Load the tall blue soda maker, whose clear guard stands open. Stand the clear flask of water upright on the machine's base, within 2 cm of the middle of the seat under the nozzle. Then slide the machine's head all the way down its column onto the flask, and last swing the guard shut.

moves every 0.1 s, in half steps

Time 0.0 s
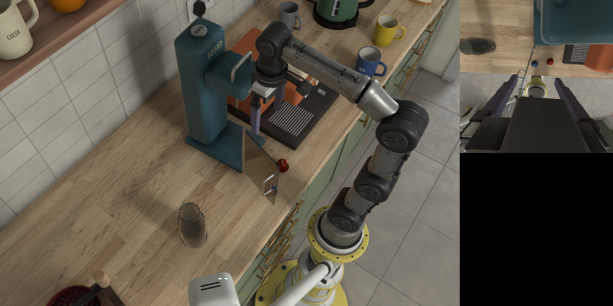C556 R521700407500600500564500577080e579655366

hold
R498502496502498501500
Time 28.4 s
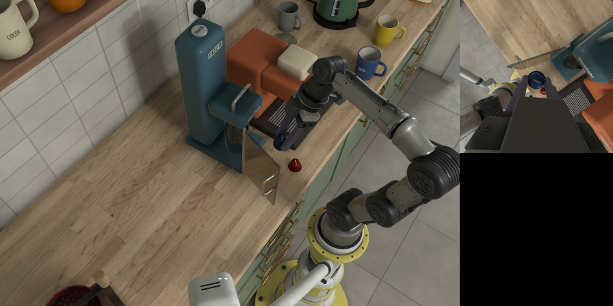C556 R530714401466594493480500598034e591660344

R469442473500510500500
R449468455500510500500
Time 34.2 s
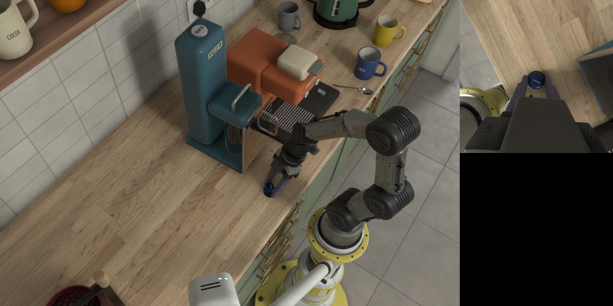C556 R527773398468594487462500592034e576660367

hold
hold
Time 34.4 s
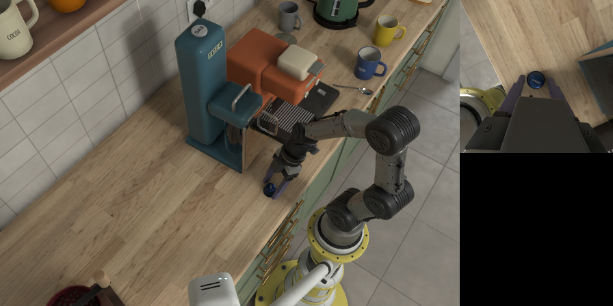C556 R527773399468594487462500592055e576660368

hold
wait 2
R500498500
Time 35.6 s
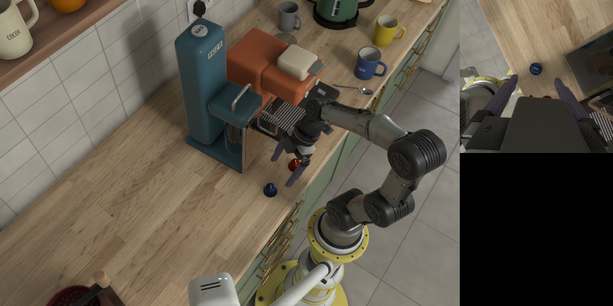C556 R534751402468594487462500592079e584659353

R513460505
R508476502
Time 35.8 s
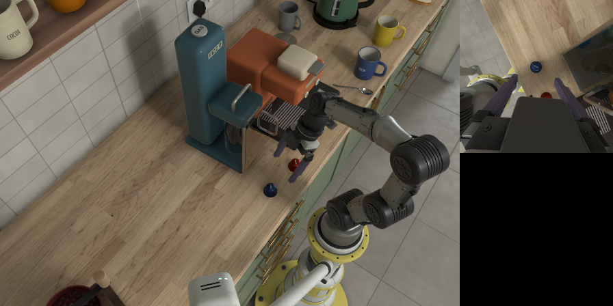C556 R535748402468594487462500592079e584659350

R504490500
hold
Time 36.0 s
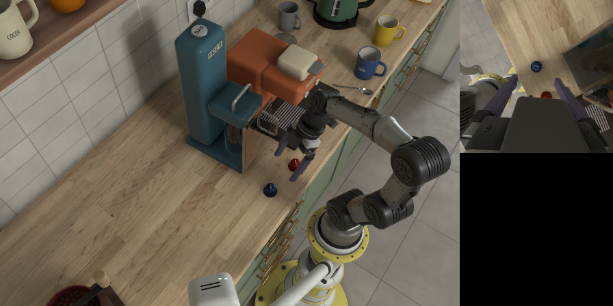C556 R536747402468594487462500592079e585659350

R499500502
hold
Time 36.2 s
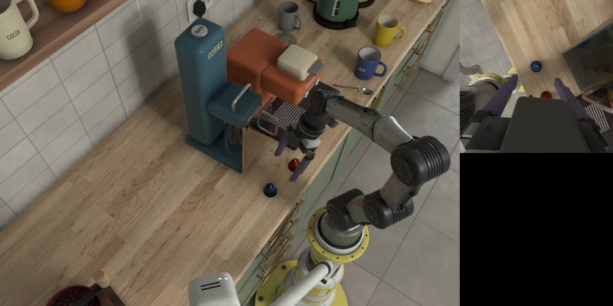C556 R536747402468594487462500592079e584659350

R500500500
hold
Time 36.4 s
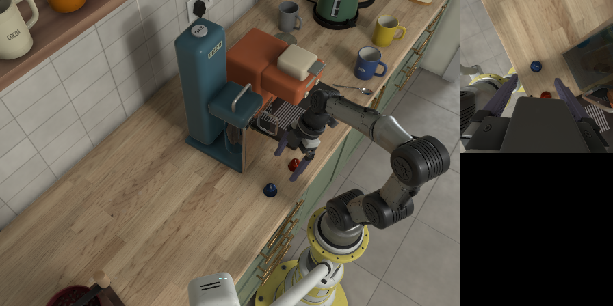C556 R536747402468594487462500592079e584659350

hold
hold
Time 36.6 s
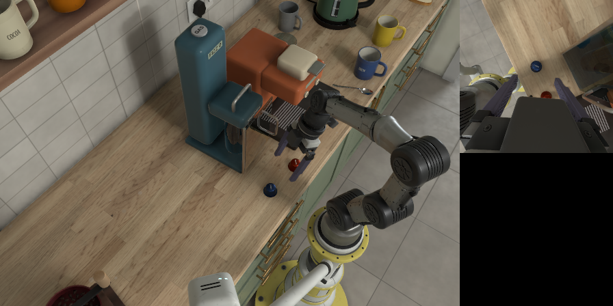C556 R536747402468594487462500592079e584659350

hold
hold
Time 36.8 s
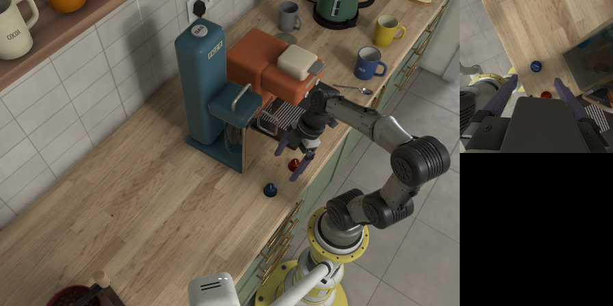C556 R536747402468594487462500592079e584659350

hold
hold
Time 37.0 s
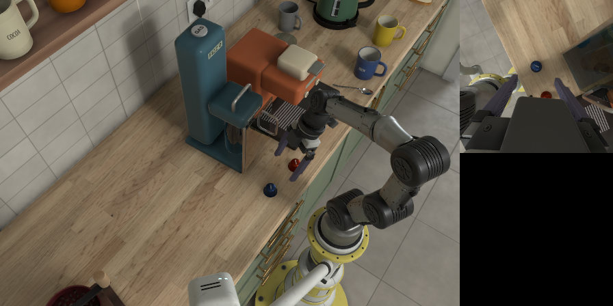C556 R536747402468594487462500592079e584659350

done
